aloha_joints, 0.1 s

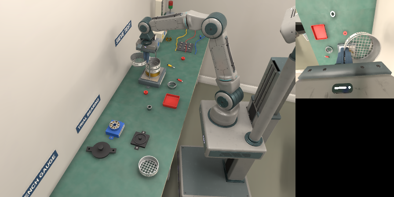R joints 44 20 20 91 -7 70 -97, 504 -240 1072, 1 0 -100, 96 -27 1, 2. Torso joints 482. Base. Camera 430 909 1927, 4 -70 -71, -100 -5 -1
[0.759, 0.352, 0.345, 1.580, -0.122, 1.224, -1.689, 0.02, 0.482, 0.000, 0.000, 0.000]

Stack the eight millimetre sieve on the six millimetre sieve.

[0.857, 0.342, 0.313, 1.510, -0.106, 1.298, -1.827, 0.00, 0.482, 0.000, 0.000, 0.000]
